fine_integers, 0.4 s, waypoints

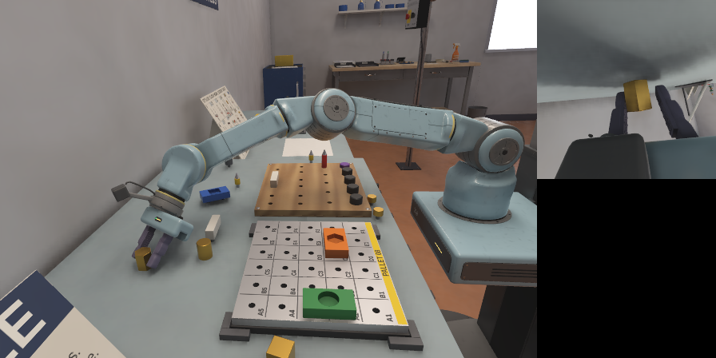R 805 339 5, 36 62 -70, -86 50 -1, 36. Base. Camera 489 820 359, 13 -92 -38, -99 -12 -5
80525,33917,462,-11986,20766,5012,3649,0,0,0

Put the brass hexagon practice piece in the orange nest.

80537,33943,425,-12083,20729,5057,1949,-3,-9,0
